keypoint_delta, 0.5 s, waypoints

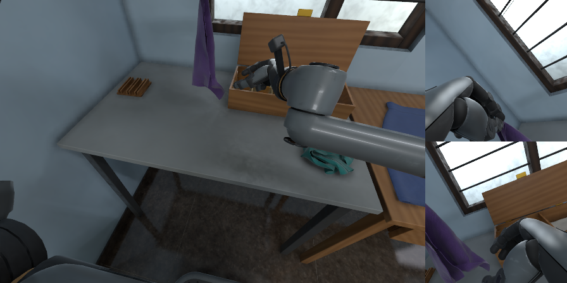R 81 265 449, -71 54 46, 54 1 84, 36, tips 17 20 123, 26 73 125, 6 73 125, -13 40 67. L -10 62 531, -24 85 47, 37 53 -76, 0, tips 16 -46 121, 24 -54 124, 6 -48 121, -14 -43 57. Base. Head 12 49. Camera 508, 0 75 66, 100 0 0

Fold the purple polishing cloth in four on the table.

R500499501503500504498500496t500500500i500501500m500501500r500501500 L501499501t504482491i499513494m500505497r500500500 B500500500 E500499
